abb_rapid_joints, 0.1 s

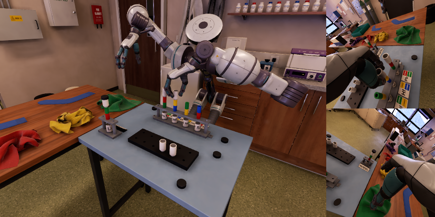R joints 20 134 37 119 102 -57 58, 658 -218 1151, 0 0 -100, 100 0 0, 119, tips 21 -14 152, 30 130 154, 6 130 155. L joints 121 52 -62 120 88 -77 25, 652 96 1038, -4 -5 -100, -71 70 -1, 25, tips 21 -33 153, 34 -78 155, 8 -78 154. Torso joints 285. Camera 1387 544 1374, -73 -52 -45, -59 81 1
T_ROB_R: MoveAbsJ [20.2,134.3,36.5,119.5,102.4,-57.3,58.0], vmax, fine, tool0;
T_ROB_R: g_MoveTo 119.0;
T_ROB_R: Set_thumb [21.3,-13.6,151.9];
T_ROB_R: Set_index [30.0,129.6,153.6];
T_ROB_R: Set_middle [5.7,130.3,154.5];
T_ROB_L: MoveAbsJ [121.0,52.1,-61.5,120.2,87.7,-77.2,24.6], vmax, fine, tool0;
T_ROB_L: g_MoveTo 25.2;
T_ROB_L: Set_thumb [20.7,-32.7,153.3];
T_ROB_L: Set_index [34.0,-78.2,155.0];
T_ROB_L: Set_middle [8.5,-78.5,153.9];
Set_torso [285.3];

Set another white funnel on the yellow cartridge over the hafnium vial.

T_ROB_L: MoveAbsJ [121.1,52.0,-61.4,120.1,87.9,-77.4,24.6], vmax, fine, tool0;
T_ROB_L: g_MoveTo 42.9;
T_ROB_L: Set_thumb [21.2,-25.1,153.3];
T_ROB_L: Set_index [34.0,-89.6,154.5];
T_ROB_L: Set_middle [8.5,-89.3,154.4];
